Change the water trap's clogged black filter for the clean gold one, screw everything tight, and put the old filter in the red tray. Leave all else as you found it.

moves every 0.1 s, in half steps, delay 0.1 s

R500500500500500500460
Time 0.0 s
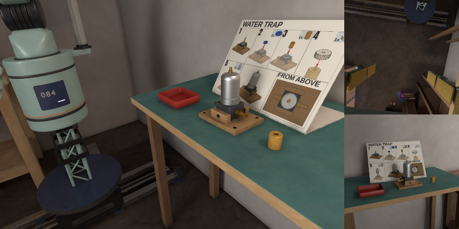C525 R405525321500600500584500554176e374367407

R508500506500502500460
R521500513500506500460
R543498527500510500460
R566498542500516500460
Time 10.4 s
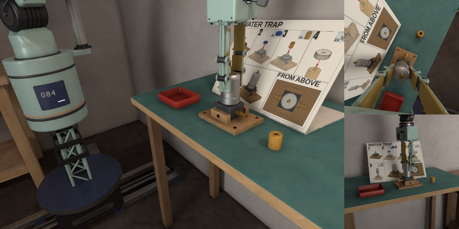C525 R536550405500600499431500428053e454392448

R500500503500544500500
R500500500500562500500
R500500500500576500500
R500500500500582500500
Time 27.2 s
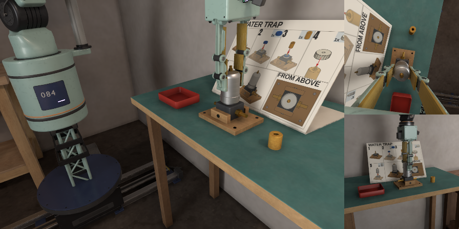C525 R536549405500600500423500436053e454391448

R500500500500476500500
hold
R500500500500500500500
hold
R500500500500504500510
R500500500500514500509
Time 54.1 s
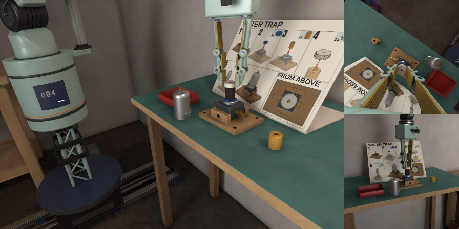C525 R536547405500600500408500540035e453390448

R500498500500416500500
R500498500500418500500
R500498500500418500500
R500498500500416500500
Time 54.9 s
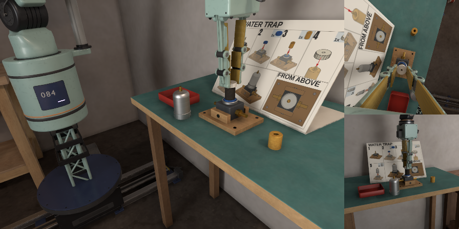C525 R536547405500600500427500432035e453390448

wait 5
R500496500
hold
hold
R500496500500510500510
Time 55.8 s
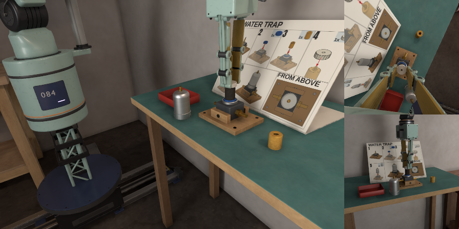C525 R536547405500600500431500428035e453390448

R500496500500522500509
R500496500500542500500
R500496500500562500500
R500500500500576500500
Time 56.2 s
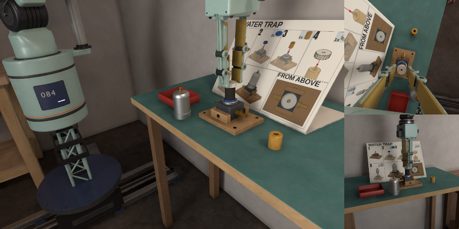C525 R536546405500600500413500451044e453390449

R500502500500582500500
R499500501500582500500
R499500501500582500500
R500500500500582500500
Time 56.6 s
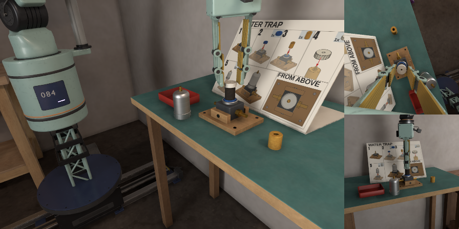C525 R535546405500600500400500509044e453389449

R500502500500584500500
R500500500500584500500
R500500500500584500500
R500500500500582500500
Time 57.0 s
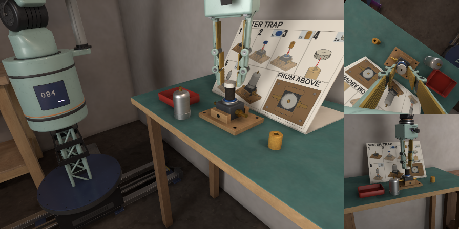C525 R536547405500600500424500565044e453389449

R500500500500582500500
R500500500500582500500
R500500500500584500500
R500500500500584500500
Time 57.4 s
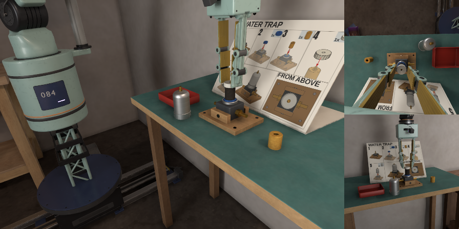C525 R536547405500600500475500597044e453389449

R500500500500582500500
R500500500500582500500
R500500500500584500500
R500500500500584500500
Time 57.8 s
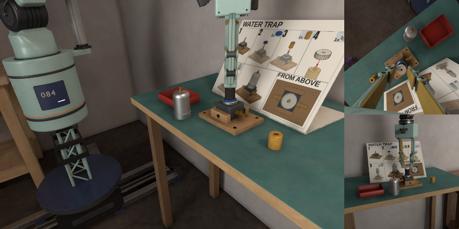C525 R535547405500600500536500593044e453390449

R500500500500582500500
R500500500500582500500
R500500500500582500500
R500500500500584500500
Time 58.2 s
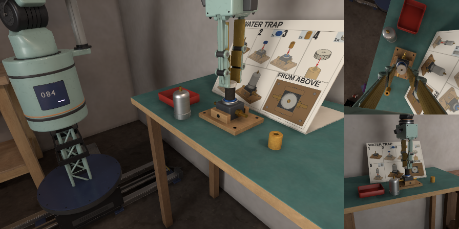C525 R535547405500600500583500556044e453390449

R500500500500584500500
R500500500500584500500
R500500500501582499500
R500500500501582499500
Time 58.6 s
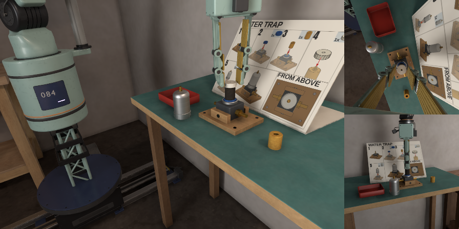C525 R536547405500600500600500498044e453390449

R500500500500584500500
R500500500500584500500
R500500500500582500500
R500500500500582500500
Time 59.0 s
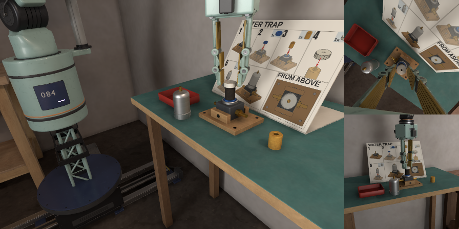C525 R535547405500600500580500440044e453390448

R500500500500582500500
R500500500500584500500
R500500500500584500500
R500500500500582500500
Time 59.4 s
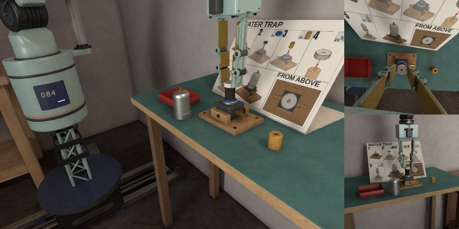C525 R536547405500600500531500405044e453390449

R500500500500578500500
R500500500500568500500
R500500500500548500500
R500500500500524500500
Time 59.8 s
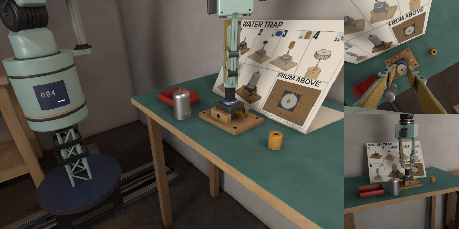C525 R536547405500600500483500402044e453390448

hold
hold
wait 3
R500502500
hold
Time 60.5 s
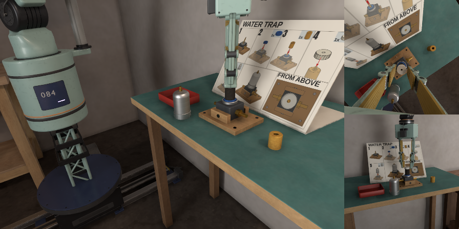C525 R536547405500600500480500402044e453390448

hold
hold
R500500500500490500460
R500500500500478500460
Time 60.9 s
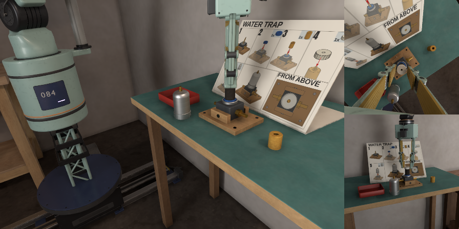C525 R536547405500600500480500402044e453390448

R500500500500458500460
R500500500500438500461
R500500500500424500500
R500500500500418500500
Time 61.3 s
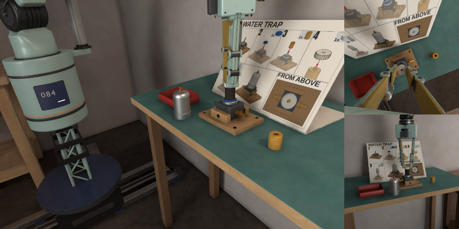C525 R536547405500600500516500401035e453390448

R500500500500418500500
R500500500500418500500
R500500500500416500500
R500500500500416500500
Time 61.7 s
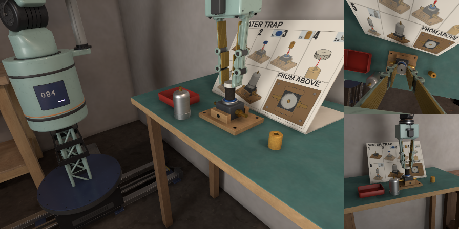C525 R536547405500600500569500428035e453390448

R500500500500418500500
R500500500500416500500
R500500500500416500500
R500500500500418500500
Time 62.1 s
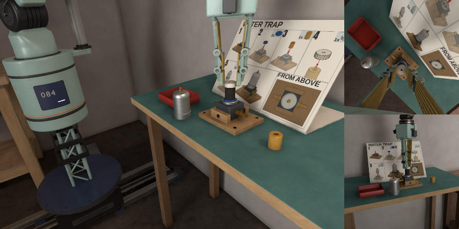C525 R536547405500600500598500482035e453390448

R500500500500418500500
R500500500500416500500
R500500500500416500500
R500500500500416500500
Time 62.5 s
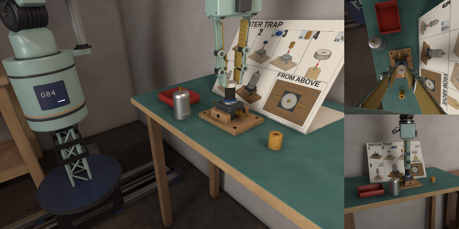C525 R536547405500600500591500542035e453390448

R500500500500418500500
R500500500500418500500
R500500500500416500500
R500498500500416500500
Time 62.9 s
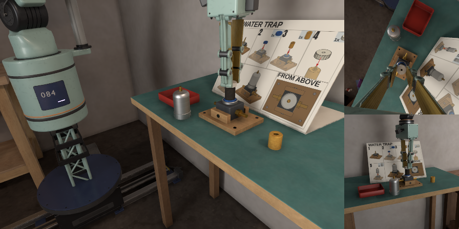C525 R536547405500600500550500586035e453390449

R500498500500418500500
R500498500500416500500
R500498500500416500500
R500498500500416500500
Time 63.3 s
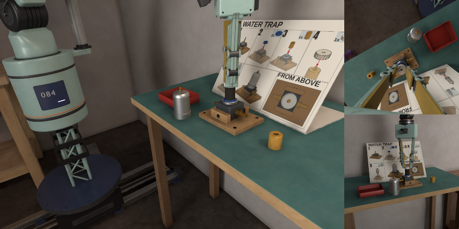C525 R536547405500600500491500600035e453390449

R500498500500418500500
R500498500500418500500
R500498500500416500500
R500498500500416500500
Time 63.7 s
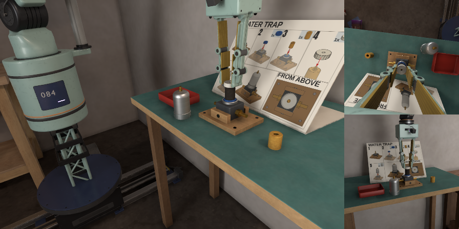C525 R536547405500600500435500576035e453390449

R500498500500416500500
R500498500500416500500
R500498500500418500500
R500498500500418500500
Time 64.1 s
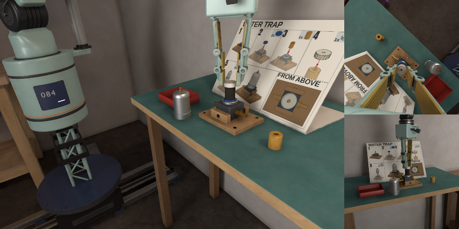C525 R536547405500600500403500525035e453390449

R500498500500416500500
R500498500500416500500
R500498500500418500500
R500498500500422500500
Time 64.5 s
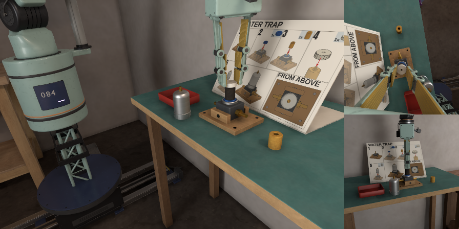C525 R536547405500600500407500465035e453390449

R500498500500432500500
R500498500500450500500
R500498500500476500500
hold
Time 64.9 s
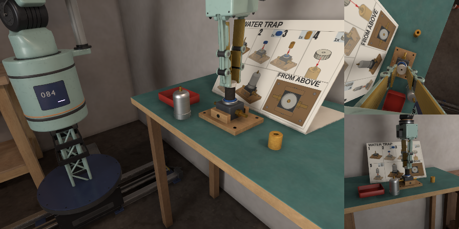C525 R536547405500600500430500428035e453390449

R500498500500500500500
hold
R500498500500504500510
R500498500500514500500
R500498500500530500500
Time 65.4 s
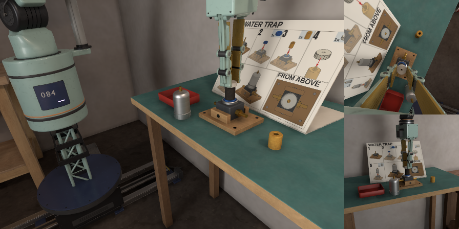C525 R536547405500600500428500431035e453390449

R500498500500550500500
R500500500500568500500
R500502500500578500500
R500502500500582500500
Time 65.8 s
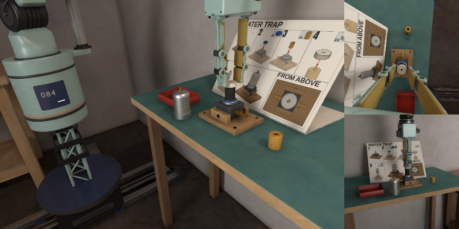C525 R536546405500600500405500470045e453390449

R500500500500584500500
R500500500500584500500
R499500501500582500500
R500500500500582500500
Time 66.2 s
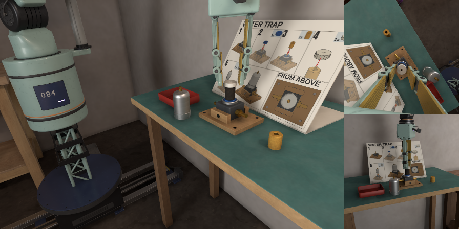C525 R536546405500600500405500530045e453390449

R500500500500584500500
R500500500500584500500
R500500500500582500500
R500500500500582500500
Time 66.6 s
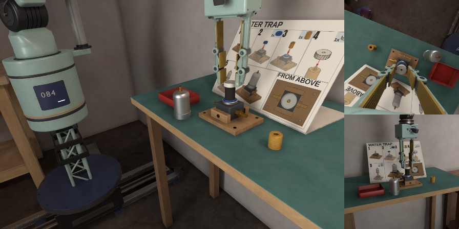C525 R536546405500600500439500580045e453389449

R500500500500584500500
R500500500500584500500
R500500500500582500500
R500500500500582500500
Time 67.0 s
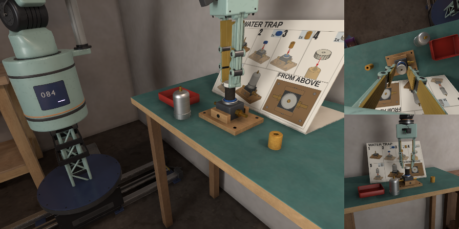C525 R536546405500600500497500600045e453389449

R500500500500584500500
R500500500500584500500
R500500500500582500500
R500500500500582500500
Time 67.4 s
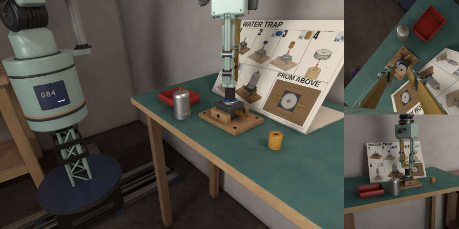C525 R536546405500600500555500584045e453390449

R500500500500584500500
R500500500500584500500
R500500500500582500500
R500500500501582499500
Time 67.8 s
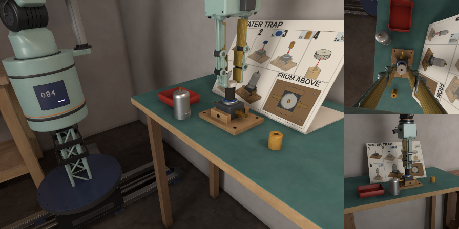C525 R536546405500600500590500543045e453390449

R500500500501584499500
R500500500500584500500
R500500500500582500500
R500500500500582500500
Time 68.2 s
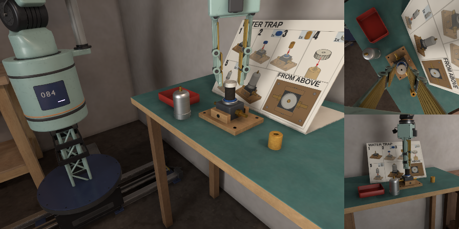C525 R536547405500600500597500476045e453390449

R500500500500582500500
R501500501500584500500
R500500500500584500500
R500500500500582500500
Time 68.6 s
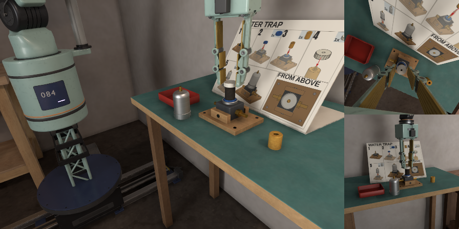C525 R536546405500600500565500424045e453390449

R500500500500582500500
R500500500500584500500
R500500500500582500500
R500500500500574500500
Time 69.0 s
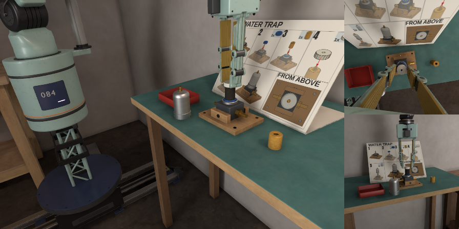C525 R536546405500600500510500401045e453390449

R500500500500562500500
R500500500500540500500
hold
hold
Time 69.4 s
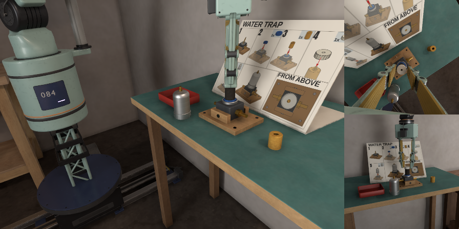C525 R536547405500600500479500402045e453390449

R500500500500488500460
R500500500500476500460
R500500500500456500460
R500500500500438500460
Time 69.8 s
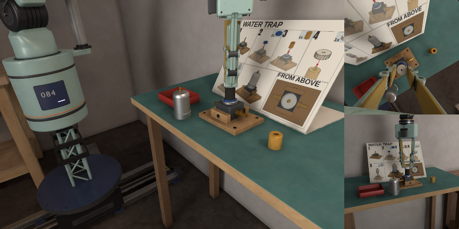C525 R536547405500600500496500400035e453390449

R500500500500426500500
R500500500500420500500
R500500500500416500500
R500500500500416500500
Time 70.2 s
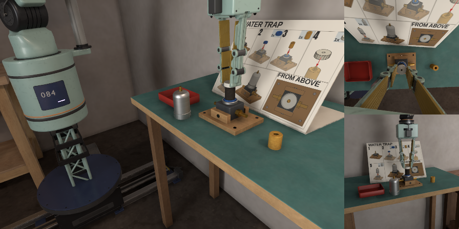C525 R536547405500600500551500414034e453390449

R500500500500416500500
R500500500500418500500
R500500500500418500500
R500500500500416500500
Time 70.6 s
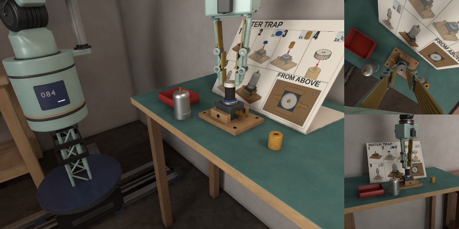C525 R536546405500600500591500459034e453390449

R500500500500416500500
R500498500500416500500
R500498500500416500500
R500498500500416500500
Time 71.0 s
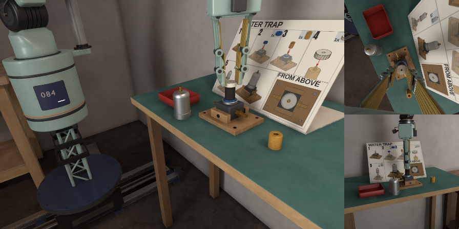C525 R536546405500600500598500520034e453390449

R500498500500418500500
R500498500500418500500
R500498500500416500500
R500498500500416500500
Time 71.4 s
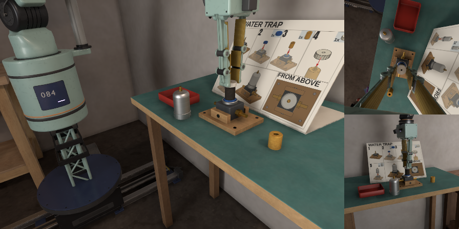C525 R536546405500600500568500573034e453390449

R500498500500418500500
R500498500500418500500
R500498500500416500500
R500498500500416500500
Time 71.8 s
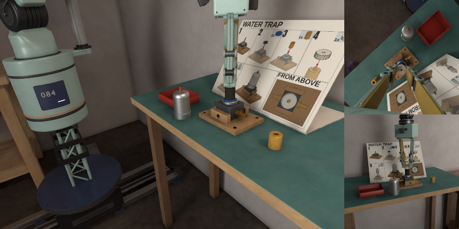C525 R535546405500600500514500599034e453389449

R500498500500416500500
R500498500500418500500
R500498500501418501500
R500498500500416500500
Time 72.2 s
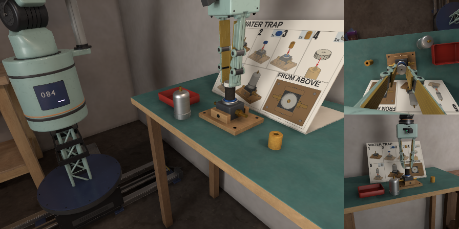C525 R535546405500600500455500589034e453389449

R500498500500416500500
R500498500501418501500
R500498500500418500500
R500498500500416500500
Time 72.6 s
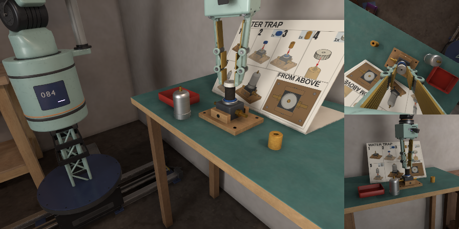C525 R535546405500600500412500547034e453389449

R500498500500416500500
R500498500500416500500
R500498500500418500500
R500498500500418500500
